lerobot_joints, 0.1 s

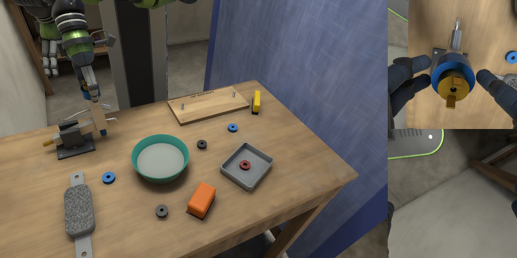R joints 0 -42 122 0 -110 0, 155 -221 106, 18 0 -98, 98 0 18, 126, tips 0 -75 146, 12 74 147, -12 74 147. L joints -50 1 101 -39 -92 -107, 394 -44 178, 0 -1 -100, 88 48 -1, 49, tips 0 35 145, 12 -31 147, -12 -31 147. Torso joints 816. Camera 923 180 563, -71 6 -70, 3 100 6
{"right_j1.pos": -0.4, "right_j2.pos": -42.4, "right_j3.pos": 122.4, "right_j4.pos": 0.1, "right_j5.pos": -109.7, "right_j6.pos": 0.4, "right_grip.pos": 100, "right_thumb_x.pos": 0.0, "right_thumb_y.pos": -74.9, "right_thumb_z.pos": 145.6, "right_index_x.pos": 11.5, "right_index_y.pos": 73.7, "right_index_z.pos": 146.7, "right_middle_x.pos": -11.5, "right_middle_y.pos": 73.7, "right_middle_z.pos": 146.7, "left_j1.pos": -49.7, "left_j2.pos": 1.5, "left_j3.pos": 101.2, "left_j4.pos": -38.7, "left_j5.pos": -92.3, "left_j6.pos": -106.7, "left_grip.pos": 39, "left_thumb_x.pos": 0.0, "left_thumb_y.pos": 35.1, "left_thumb_z.pos": 145.3, "left_index_x.pos": 11.5, "left_index_y.pos": -31.0, "left_index_z.pos": 146.9, "left_middle_x.pos": -11.5, "left_middle_y.pos": -30.6, "left_middle_z.pos": 146.6, "t1.pos": 816.0}

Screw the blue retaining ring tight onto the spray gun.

{"right_j1.pos": -0.3, "right_j2.pos": -42.4, "right_j3.pos": 122.4, "right_j4.pos": 0.1, "right_j5.pos": -109.7, "right_j6.pos": 0.4, "right_grip.pos": 100, "right_thumb_x.pos": 0.0, "right_thumb_y.pos": -74.8, "right_thumb_z.pos": 145.6, "right_index_x.pos": 11.5, "right_index_y.pos": 73.6, "right_index_z.pos": 146.8, "right_middle_x.pos": -11.5, "right_middle_y.pos": 73.6, "right_middle_z.pos": 146.7, "left_j1.pos": -49.5, "left_j2.pos": 7.6, "left_j3.pos": 93.9, "left_j4.pos": -40.5, "left_j5.pos": -111.5, "left_j6.pos": -82.3, "left_grip.pos": 31, "left_thumb_x.pos": 0.0, "left_thumb_y.pos": 29.7, "left_thumb_z.pos": 145.2, "left_index_x.pos": 11.5, "left_index_y.pos": -25.8, "left_index_z.pos": 146.0, "left_middle_x.pos": -11.5, "left_middle_y.pos": -26.3, "left_middle_z.pos": 146.5, "t1.pos": 816.0}
